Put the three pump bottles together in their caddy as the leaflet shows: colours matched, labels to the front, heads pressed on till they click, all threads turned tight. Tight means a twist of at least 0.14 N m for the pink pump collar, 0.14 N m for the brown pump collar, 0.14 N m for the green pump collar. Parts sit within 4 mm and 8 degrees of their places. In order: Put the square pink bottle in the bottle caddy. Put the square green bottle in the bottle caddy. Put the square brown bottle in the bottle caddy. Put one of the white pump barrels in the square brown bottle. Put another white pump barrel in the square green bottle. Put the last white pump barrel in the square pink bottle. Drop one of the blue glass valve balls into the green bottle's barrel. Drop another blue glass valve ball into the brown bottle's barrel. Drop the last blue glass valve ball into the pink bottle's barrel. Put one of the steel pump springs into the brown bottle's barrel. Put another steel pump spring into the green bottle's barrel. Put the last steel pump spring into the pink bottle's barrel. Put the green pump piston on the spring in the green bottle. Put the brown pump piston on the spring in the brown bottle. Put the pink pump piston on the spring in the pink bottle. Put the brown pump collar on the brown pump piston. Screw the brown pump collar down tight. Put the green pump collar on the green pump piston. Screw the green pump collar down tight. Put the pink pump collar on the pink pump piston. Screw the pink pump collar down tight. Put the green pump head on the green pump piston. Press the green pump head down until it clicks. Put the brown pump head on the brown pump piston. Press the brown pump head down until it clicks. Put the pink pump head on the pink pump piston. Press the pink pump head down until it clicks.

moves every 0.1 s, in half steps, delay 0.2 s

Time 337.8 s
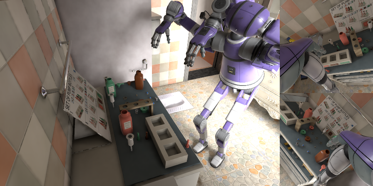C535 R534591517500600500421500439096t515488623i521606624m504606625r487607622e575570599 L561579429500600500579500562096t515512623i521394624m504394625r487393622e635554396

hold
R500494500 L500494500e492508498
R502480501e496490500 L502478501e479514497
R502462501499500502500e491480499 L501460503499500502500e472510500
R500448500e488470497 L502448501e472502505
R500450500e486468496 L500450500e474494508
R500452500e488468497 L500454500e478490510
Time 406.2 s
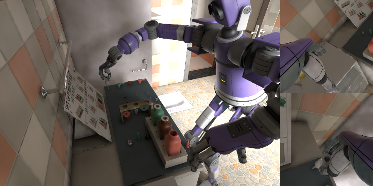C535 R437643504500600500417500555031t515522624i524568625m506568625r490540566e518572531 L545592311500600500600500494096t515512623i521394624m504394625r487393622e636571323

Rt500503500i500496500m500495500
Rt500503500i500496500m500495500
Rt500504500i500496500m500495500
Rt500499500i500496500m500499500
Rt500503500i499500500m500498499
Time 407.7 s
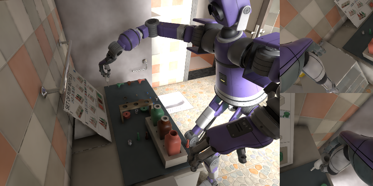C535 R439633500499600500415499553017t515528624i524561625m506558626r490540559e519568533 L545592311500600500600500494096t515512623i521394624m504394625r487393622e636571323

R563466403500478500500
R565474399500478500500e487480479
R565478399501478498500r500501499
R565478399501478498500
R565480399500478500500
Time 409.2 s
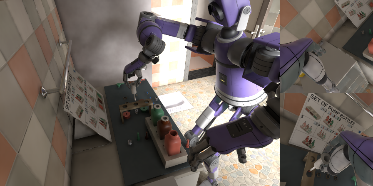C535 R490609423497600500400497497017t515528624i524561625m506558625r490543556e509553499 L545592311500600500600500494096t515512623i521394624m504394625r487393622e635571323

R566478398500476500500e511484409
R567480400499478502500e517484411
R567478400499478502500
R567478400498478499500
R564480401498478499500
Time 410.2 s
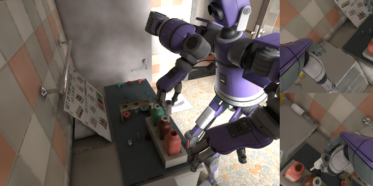C535 R525598370497600499409497458017t515528624i524561625m506558626r490544556e521546451 L545592311500600500600500494096t515512623i521394624m504394625r487393622e635571323

R501522498500498500500e498514496
Re499500502
hold
hold
R499516502499500506500e497518494
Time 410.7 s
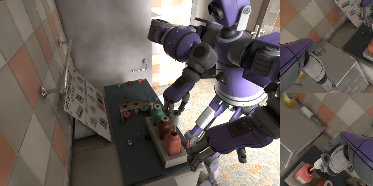C535 R529603364497600498412496453017t515528624i524561625m506558626r490544556e522552446 L545592311500600500600500494096t515512623i521394624m504394625r487393622e636571323

R501532503500500512500e496536491 Le500502500
R502544501501500510500e497538489
R500548500e495544493
R500548500e493550496
R500544500e495542497
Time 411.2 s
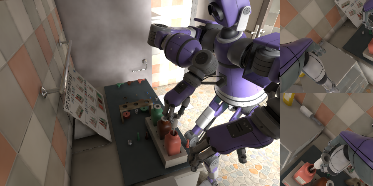C535 R529609364491600499412491453017t515528624i524561625m506558626r490544556e521557444 L545592311500600500600500494096t515512623i521394624m504394625r487393622e636571323

R500532500e496532500
R500524500e497526501
R500520500e497528501
R500522500e498528499
R500524500
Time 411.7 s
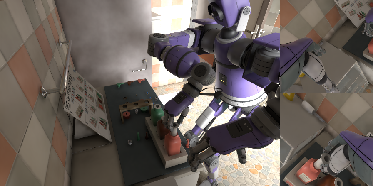C535 R529619364491600499412491453017t515528624i524561625m506558626r490544556e520567444 L545592311500600500600500494096t515512623i521394624m504394625r487393622e635571323

R500518500
R500514500
hold
hold
hold
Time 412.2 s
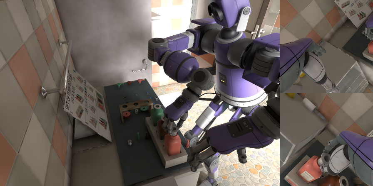C535 R529624364491600499412491453017t515528624i524561625m506558626r490544556e520572443 L545592311500600500600500494096t515512623i521394624m504394625r487393622e635571323

Rt500505499i500497499m500497499
Rt499500500i500499500m500499500
Rt500499500i500501500m500501500
Rt500499500i500502500m500502500
Rt500499500i500503500m500502500
Rt500498500i500503500m500503500
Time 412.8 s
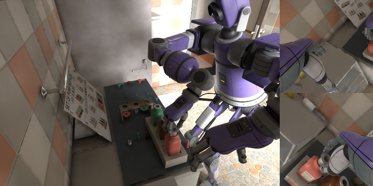C535 R529625364491600499412491453020t514526624i524562625m506560626r490544556e520572443 L545592311500600500600500494096t515512623i521394624m504394625r487393622e635571323

Rt500492500i500509500m500512499r500498504
Rt501490500i500510500m500514499r500497506
Ri500508500r500497507
R500496500t500497500r500499505
R500478500t500501500r500500504
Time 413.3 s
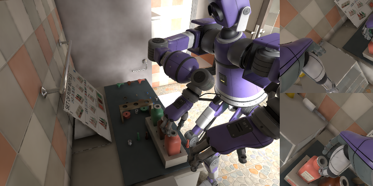C535 R529624364491600499412491453040t515518624i524573625m506573625r490541561e520572443 L545592311500600500600500494096t515512623i521394624m504394625r487393622e635571323

R500456500
R500444500
R500442500
R500464500
R500486500
